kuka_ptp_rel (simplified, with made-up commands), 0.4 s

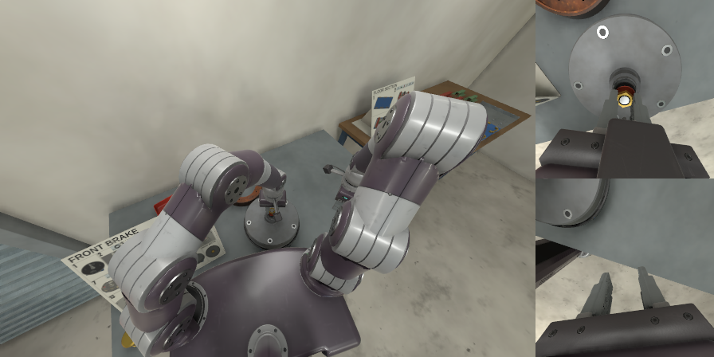R joints 40 4 19 129 0 28 95, 260 -361 245, 0 0 -100, 71 -71 0, 42. L joints -49 27 27 92 -1 33 35, 324 -117 179, 2 0 -100, -27 -96 0, 23. Torso joints 838. Base. Camera 11 -20 844, 57 -15 -81, -25 -97 0

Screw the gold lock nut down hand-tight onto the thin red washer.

R: PTP_REL {A1 0.10, A2 -0.12, A3 0.00, A4 0.12, A5 0.04, A6 -0.02, A7 -0.13}
L: PTP_REL {A1 -0.12, A2 -0.58, A3 -0.16, A4 0.42, A5 0.06, A6 0.32, A7 -30.00}
L: GRIP(9.3)
